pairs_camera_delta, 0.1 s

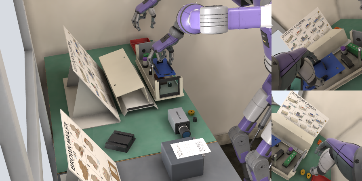R 45 -297 1999, 6 85 53, -97 17 -16, 49, tips 15 15 125, 24 79 126, 7 79 125, -10 40 66. L 110 -116 1826, 6 84 53, 97 -17 16, 60, tips 15 -10 124, 24 -85 126, 6 -85 125, -10 -42 56. Base. Camera 959, -6 -85 -53

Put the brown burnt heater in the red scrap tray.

R: position x=+0 y=+0 z=+0 grip=+1 thumb thumb_x=+0 thumb_y=+0 thumb_z=+0 index index_x=+0 index_y=+0 index_z=+0 middle middle_x=+0 middle_y=+0 middle_z=+0 ring ring_x=+0 ring_y=+0 ring_z=+0 | L: position x=+0 y=-37 z=-25 rotation rx=-0.1 ry=+0.0 rz=-0.1 grip=-15 thumb thumb_x=+1 thumb_y=-12 thumb_z=-1 index index_x=-1 index_y=+5 index_z=+0 middle middle_x=+0 middle_y=+7 middle_z=-1 ring ring_x=+0 ring_y=+0 ring_z=+0 | base forward=+0 left=+0 turn_left=+0.0
